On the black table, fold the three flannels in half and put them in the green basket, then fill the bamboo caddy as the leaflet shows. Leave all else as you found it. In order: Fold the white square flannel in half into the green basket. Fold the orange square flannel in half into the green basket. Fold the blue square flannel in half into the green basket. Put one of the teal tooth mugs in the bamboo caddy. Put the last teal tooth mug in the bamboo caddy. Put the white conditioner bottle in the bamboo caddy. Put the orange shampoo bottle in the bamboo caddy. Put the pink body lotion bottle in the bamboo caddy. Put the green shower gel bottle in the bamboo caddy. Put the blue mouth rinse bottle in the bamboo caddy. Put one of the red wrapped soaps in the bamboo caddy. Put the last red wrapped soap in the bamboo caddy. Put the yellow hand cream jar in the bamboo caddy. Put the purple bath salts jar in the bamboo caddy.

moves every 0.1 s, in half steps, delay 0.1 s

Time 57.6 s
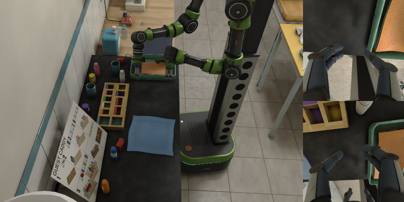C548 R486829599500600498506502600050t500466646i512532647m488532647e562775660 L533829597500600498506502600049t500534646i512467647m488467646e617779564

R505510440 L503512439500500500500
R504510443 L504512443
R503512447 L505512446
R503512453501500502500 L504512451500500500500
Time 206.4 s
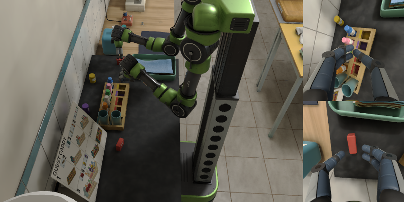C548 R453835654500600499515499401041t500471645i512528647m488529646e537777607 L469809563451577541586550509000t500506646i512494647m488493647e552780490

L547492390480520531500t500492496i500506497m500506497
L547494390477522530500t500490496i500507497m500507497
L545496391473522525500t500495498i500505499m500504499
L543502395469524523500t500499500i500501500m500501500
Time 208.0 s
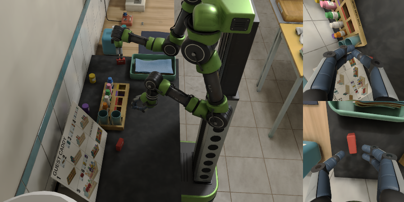C548 R452835653500600500515499401041t500471645i512528647m488529646e537777608 L486810516440576524562564454000t500504645i512495646m488495646e585772474

L523502418461512502500
L526500410458514501500
L528498409457514500500
L530494413458514497500
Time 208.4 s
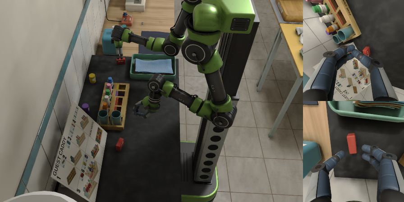C548 R453834653500600500515499401041t500471645i512528647m488529646e537777608 L489811503440579512557552436000t500504645i512495646m488495646e592769473

L531492417458514492500
L536494421460516487500
L538496429464518482500
L541500441470520477500
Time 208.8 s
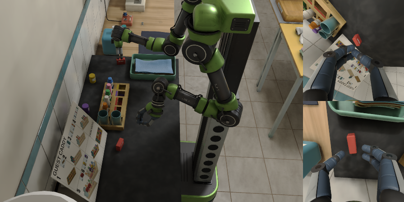C548 R452834653500600500515499401041t500471645i512528647m488529646e537777608 L494810490444583500552535422000t500504645i512495646m488495646e596767473

L539506458479524472500t500501500i500500499m500499500
L539512471489526470500t500504500i500498500m500498500
L536514479494528467500t500510501i500492501m500492501
L536514479499528467500t500506501i500496501m500496501
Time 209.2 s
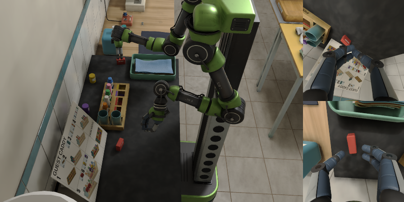C548 R453834653500600500515500401041t500471645i512528647m488529646e536777608 L501811481459591495543515411000t500506645i512494646m488493646e600766478

L533512476500528469500t500510500i500491500m500491500
L532510475502528472500t500504500i500497500m500497500
L528508472502528474500t500508500i500492500m500492500
L527508468503528476500t500504500i500496500m500496500
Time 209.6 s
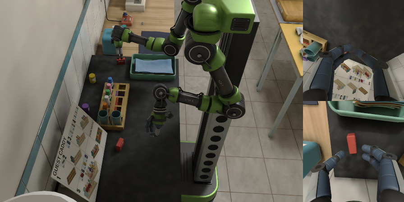C548 R452834653500600500515500401041t500471645i512528647m488529646e537777608 L506813477474596500531509405011t500515645i512487646m488486646e601766484

L524506463505528479500t500508500i500492500m500492500
L520504460504526482500t500503500i500496500m500497500
L515502468503522489500t500507500i500492500m500493500
L508502480
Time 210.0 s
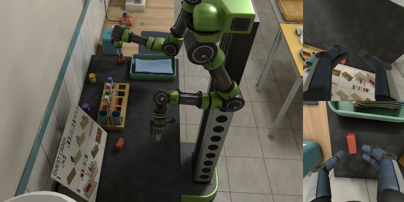C548 R453834653500600500515500401041t500471645i512528647m488529646e537777608 L511815471489599507515508401025t500522645i512480647m488480647e600766498

L504500491501506497500i500496500
L503500496
Lm500499500
hold
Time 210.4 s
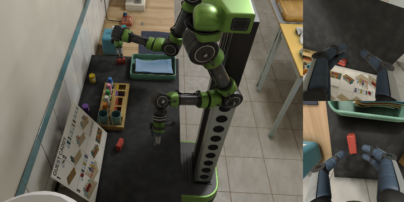C548 R453834653500600500515499401041t500471645i512528647m488529646e537777608 L512815469491599508511509401034t500526645i512475647m488475647e599767500

hold
R504508503500498500500
R505516504t500501500i500499500
R505526504500496500500m500499500
R504532503
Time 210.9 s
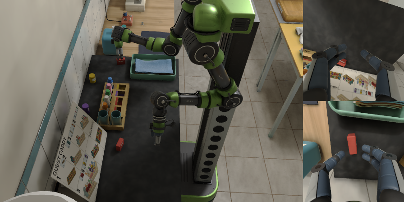C548 R453836654500600499516499401041t500471645i512528647m488529646e537777608 L512815469491599508511509401034t500526645i512475647m488475647e599767500

R503532501
R503530501
R503526501
R502522499
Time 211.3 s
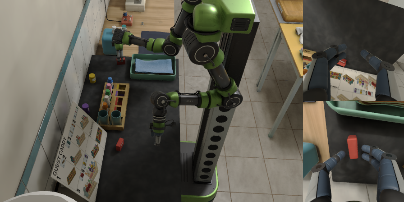C548 R453842654501600499517499402039t500471645i512528647m488528646e536777608 L512815469491599508511509401034t500526645i512475647m488475647e599767500

R502514499
hold
hold
hold
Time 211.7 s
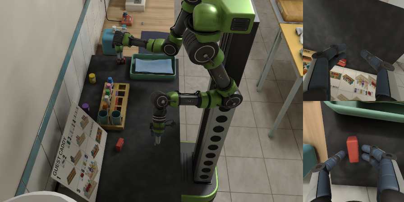C548 R453844654500600500517499402039t500471645i512528647m488528646e536777608 L512815469491599508511509401034t500526645i512475647m488475647e599767500

Rt500504500i500496500m500496500
Rt500505500i500495500
Rt500505500i500495500m500496500
Rt500505500i500495500m500496500
Rt500505500i500495500m500496500
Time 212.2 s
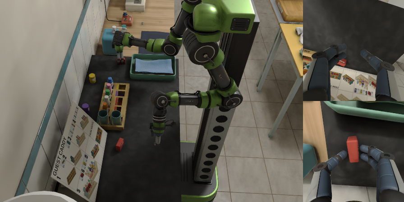C548 R453844654500600500517499402030t500476645i512523647m488524646e536777608 L512815469491599508511509401034t500526645i512475647m488475647e599767500

Rt500505500i500495500m500496500
Rt500505500i500495500m500496500
Rt500502500i500495500m500496500
Rt500499500i500500499m500496500
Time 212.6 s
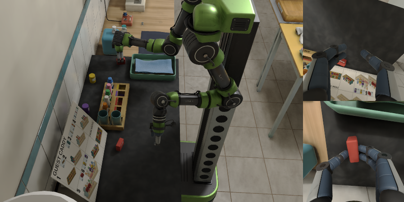C548 R453844654500600500517499402022t500481646i512519647m488520647e536777608 L512815469491599508511509401034t500526645i512475647m488475647e599767500

Rt500504499i500497499m500499500
Rt500508497i500495498m500497499
Rt500511496i500493498m500496498
Rm500495498
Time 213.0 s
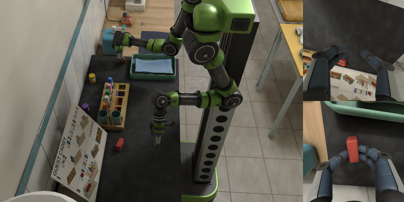C548 R453844654500600500517499402020t500482645i512518647m488519647e536777608 L512815469491599508511509401034t500526645i512475647m488475647e599767500

Ri500492498m500494498
Rt500508498
hold
hold
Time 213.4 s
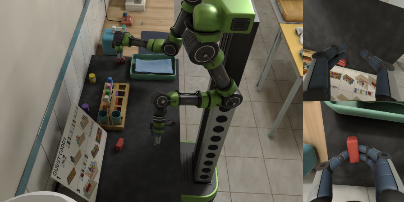C548 R453844654500600500517499402020t500482645i512518647m488519646e536777608 L512815469491599508511509401034t500526645i512475647m488475647e599767500

R504488500498500501500 L495498496498500501500
R504478500496500502500 L489498492496498502500i500499500m500499500
R504466500494500501500 L485498488
R502460499492498502500 L482498487496498502500t500501500
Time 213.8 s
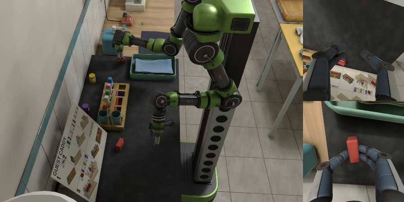C548 R453842654500600498517498402020t500482645i512518647m488519646e537777608 L510815468490599506511507401035t500526645i512475647m488474647e597767499

R496454493495494503500 L481498485496498502500i500499500
R491452487496488506500 L479498486495498503500t500501500i500499500m500499500
R491454473499482507500 L477496485495500503500t500501500
R494456462501476506500 L476496483495500503500t500501500i500499500m500498500
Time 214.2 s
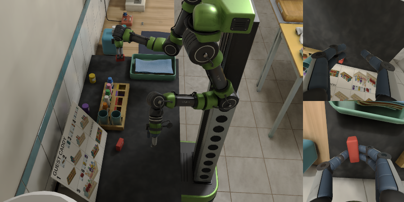C548 R452835653498600495522496402020t500482645i512518647m488519646e537777608 L507814466489599504512505401037t500527645i512474647m488474647e595769499

R503462449500472504500 L473496482495500503500t500501500i500499500m500499500
R508466442501470502500 L473496482496498502500t500502500i500498500m500498500
R517474433500468500500 L469496482496498502500m500499500
R522478428502466499500 L466494482496498502500t500502500i500498500m500498500
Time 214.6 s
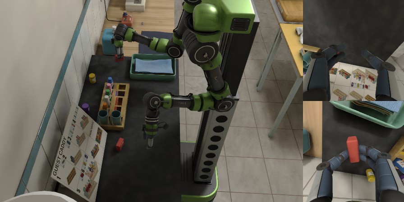C548 R452828643496600495540497408020t500482645i512518647m488519646e544779604 L501814463488599501513503401040t500529646i512472647m488472647e589772498

R528484423501462497500 L462494479496500505500
R530488417500460496500 L461492477t500502500i500498500m500498500
R530494415499458494500 L459492474497500504500
R531500412499458494500 L458492470496500502500t500502500i500498500m500498500
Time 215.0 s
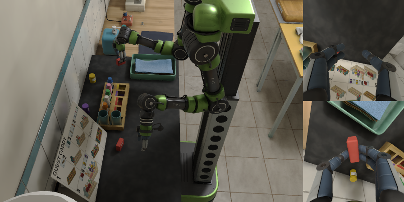C548 R456826631499600495557497418020t500482645i512518647m488519646e550780602 L495813460486599499513501401043t500531646i512471647m488471647e583774497

R528504414499456494500 L461494464
R524506416499456494500 L465492457499502503500i500498500
R522506417497456495500 L472492449501504502500t500501500i500499500m500499500
R520506416498454496500 L476492445501506502500t500501500i500499500m500499500
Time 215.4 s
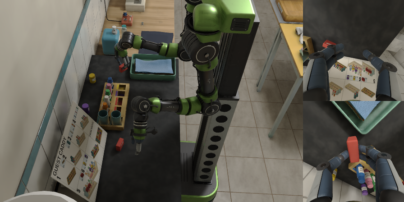C548 R461827614505600496578494438020t500482645i512518647m488519646e558780600 L487812452485599498512500401046t500532646i512469647m488469647e573777497

R518504417498454501500 L484492443499506503500i500499500
R517504415498454501500 L490492440499506503500t500502500m500498500
R515504411497456504500 L493494438t500501500i500499500
R512502409497456504500 L495494437498506501500t500502500i500498500
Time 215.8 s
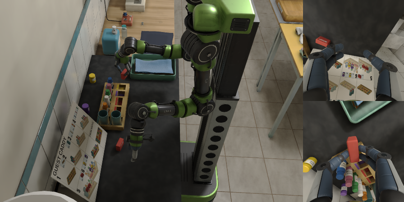C548 R464828600506600497592494462020t500482645i512518647m488519646e563780601 L484810442484599499508501400049t500533645i512468647m488468647e566778497

R510502405498460505500 L495494437498506501500t500501500
R506500407498466505500 L495494437498506501500t500501500m500499500
R502504411497472504500 L498494438498506501500t500501500
R496508417498478501500 L500494439498506501500i500499500m500498500
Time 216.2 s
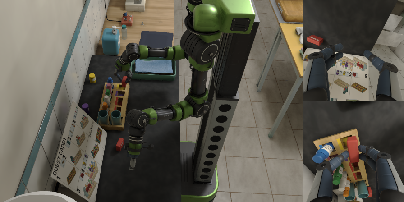C548 R465829584504600498598496483020t500482645i512518647m488519646e564780602 L483810431484599499505500400051t500534645i512467647m488467647e560779495

R493512425498482501500 L502494443498506501500t500501500m500499500
R491512430500486500500 L504496446500506500500t500501500i500499500m500499500
R491514439500488500500 L506496450500506500500t500501500i500499500m500499500
R491512444499490498500 L508496451501506502500t500501500i500499500
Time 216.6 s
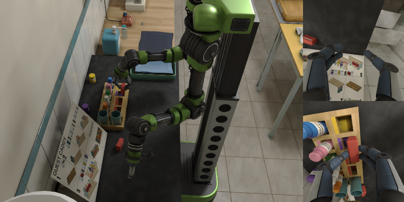C548 R463831571504600498600496492020t500482645i512518647m488519646e559780601 L483809421484599500501500400053t500535645i512466647m488466647e555780492

R492512450 L508496453499506503500t500501500i500499500m500499500
R491508455 L509496457499506503500t500501500i500499500m500499500
R489508461 L510496459498506501500i500499500
R488506468498502501500 L511498461498506501500t500501500i500499500m500499500
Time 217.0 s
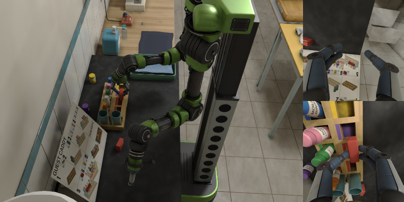C548 R461833563505600498600495495020t500482645i512518647m488519646e554780599 L484809413483599501497500400054t500536645i512465647m488465647e552780490

R488506472498504501500 L512498462498506501500i500499500
R491504478498506501500 L512498467
R494502485 L509498478501504502500
hold
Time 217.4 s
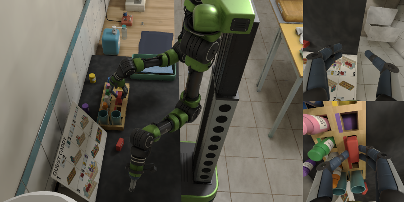C548 R459834558505600497600495493020t500482645i512518647m488519646e552780597 L486809408482598501495500400055t500537645i512465647m488465647e550780488

hold
hold
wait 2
R502498504 L502498504
L503496505
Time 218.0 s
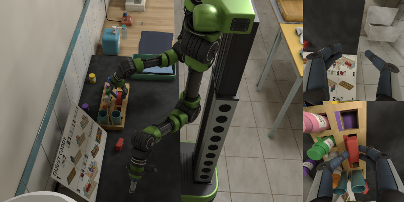C548 R459834558505600497600495492020t500482645i512518647m488519646e551780597 L486809407482598502494500400055t500537645i512465647m488465647e550780487

R502498504
hold
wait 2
R504502503501500502500
R504504503502500504500
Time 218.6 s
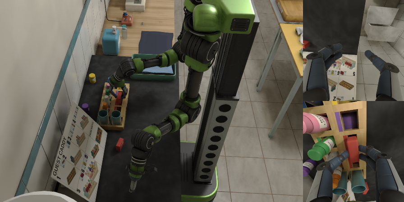C548 R459834558505600497600495492020t500482645i512518647m488519646e551780597 L486809407482598501494500400055t500537645i512465647m488465647e550780487

R504506503
R504504503
R504506503
R504506503
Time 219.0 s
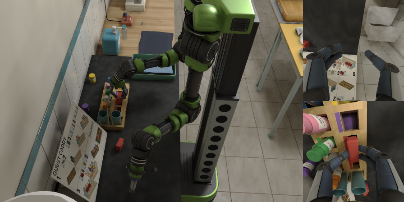C548 R459835559503600498600497492020t500482645i512518647m488519646e552780597 L486809407482598502494500400055t500537645i512465647m488465647e550780487

R503508501
R501508502
R501508502
R501508502
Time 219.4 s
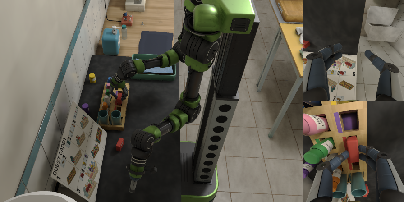C548 R459837559503600498600497492020t500482645i512518647m488519646e552780598 L486809407482598502494500400055t500537645i512465647m488465647e550780487

R503510501
R503512501
R503512501
R503514501t500507498i500492497m500493498
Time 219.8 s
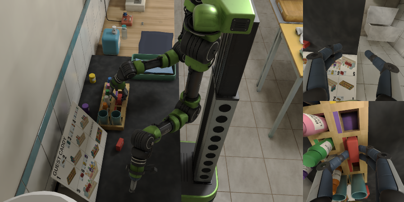C548 R459839559503600498600497492020t500482645i512518647m488519646e552780597 L486809407482598502494500400055t500537645i512465647m488465647e550780487

R501514502
R501512502
R501510502
R503510501
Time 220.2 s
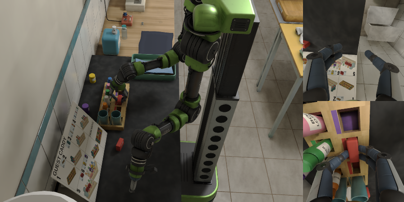C548 R459841559503600498600497492020t500482646i512518647m488519646e552780597 L486809407482598502494500400055t500537645i512465647m488465647e550780487

hold
hold
hold
Rt500504499i500496499m500497499
Rt500501500i500499500m500499500
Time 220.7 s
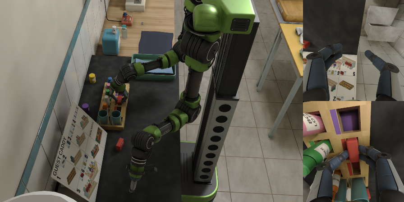C548 R459843559503600498600497492020t500482646i512518647m488519646e552780597 L486809407482598502494500400055t500537645i512465647m488465647e550780487

Rt500498500i500501500m500502500
Rt500497500i500503500m500503500
Rt500496500i500504500m500504500
hold
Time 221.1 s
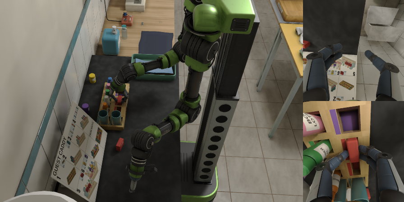C548 R459843559503600498600497492026t500479646i512521647m488522647e552780597 L486809407482598502494500400055t500537645i512465647m488465647e550780487

Rt500497500m500501500
hold
R501494502
R501484502
R501474502
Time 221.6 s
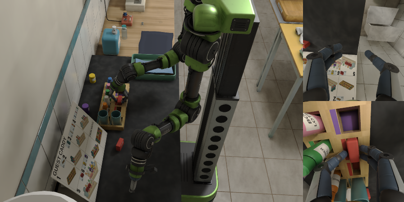C548 R459842559503600498600497492030t500476646i512523647m488523647e552780597 L486809407482598502494500400055t500537645i512465647m488465647e550780487

R504466503
R505460497t500499500i500501500m500501500
R510456488
R514454475501502502500
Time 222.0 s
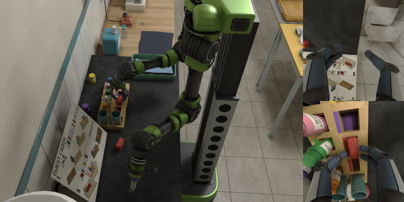C548 R459838559503600498600497492031t500476646i512523647m488523647e552780598 L486809407482598502494500400055t500537645i512465647m488465647e550780487

R517458462502502504500
R520462452502502504500t500499500i500501500m500501500
R525464444502502504500
R530470435504504503500t500498500i500502500m500502500
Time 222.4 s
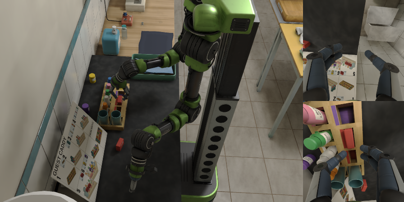C548 R461830553501600499600499491032t500475646i512524647m488524647e552780597 L486809407482598502494500400055t500537645i512465647m488465647e550780487

R530476431503506501500
R526482424502510499500t500498500i500502500m500502500
R519488418501512497500
R514490414501512497500t500498500i500502500m500502500
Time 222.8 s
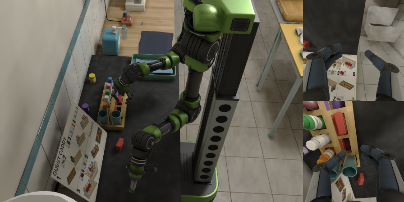C548 R466826539500600501599500487037t500473646i512526647m488526647e548779592 L486809407482598501494500400055t500537645i512465647m488465647e550780487

R506490411500510500500
R501490410498510501500
R496492410495508503500
R496496412495508503500
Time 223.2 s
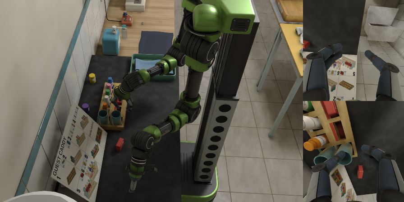C548 R467824524501600501598499481040t500471646i512527647m488528647e541777582 L486809407482598502494500400055t500537645i512465647m488465647e550780487

R496502414495506503500
R497508416496506502500
R498514418498508501500
R500518421500508500500
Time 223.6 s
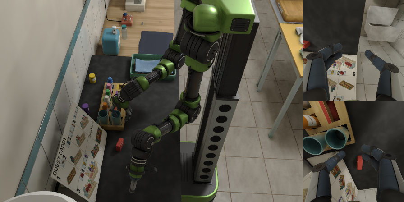C548 R466825508499600499597500477040t500471646i512528647m488528647e536773572 L486809407482598501494500400055t500537645i512465647m488465647e550780488

R500520426502510499500
R501520432504510498500
R501520436502508499500
R499520446500506500500
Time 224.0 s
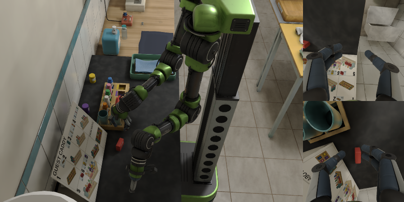C548 R466829495500600500596500471040t500471646i512528647m488528647e531767560 L486809407482598501494500400055t500537645i512465647m488465647e550780488

R499520454
R499520462
R498520470498502501500
R499516480
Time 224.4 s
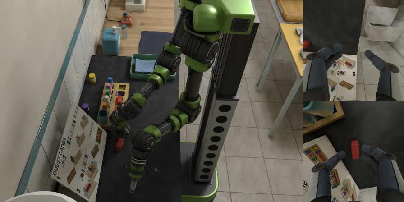C548 R465833487500600500595500469040t500471646i512528647m488528647e527761553 L486809407482598502494500400055t500537645i512465647m488465647e550780488

hold
R501502497
hold
hold
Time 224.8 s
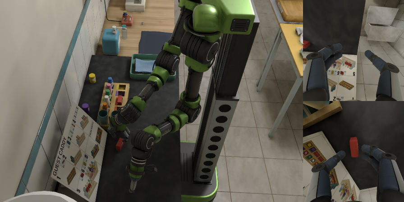C548 R465835485500600500595500469040t500471646i512528647m488528647e527760551 L486809407482598502494500400055t500537645i512465647m488465647e550780488

hold
R504508503
R505516502
R506526504
R505530502
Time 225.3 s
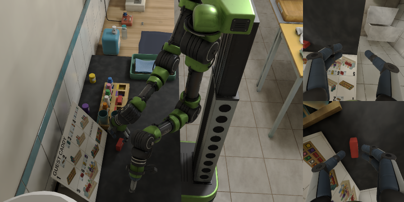C548 R465836485500600500595500469040t500471646i512528647m488528647e526760551 L486809407482598502494500400055t500537645i512465647m488465647e550780488

R505532504
R503530501
R501524502
R501520502
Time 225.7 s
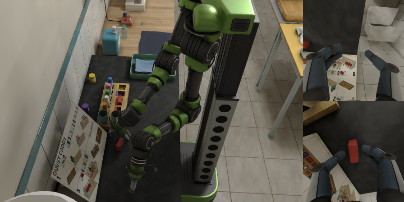C548 R465842485500600500595500469040t500471646i512528647m488528647e525758549 L486809407482598502494500400055t500537645i512465647m488465647e550780488

R502512504
hold
hold
hold
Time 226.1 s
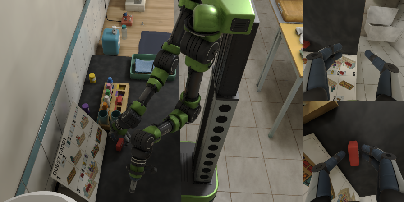C548 R465844485500600500595500469040t500471646i512528647m488528647e525757548 L486809407482598502494500400055t500537645i512465647m488465647e550780488

Rt500506500i500494500m500494500
hold
Rt500506500i500494500
Rt500506500i500494500m500494500
Rt500506500i500494500m500494500
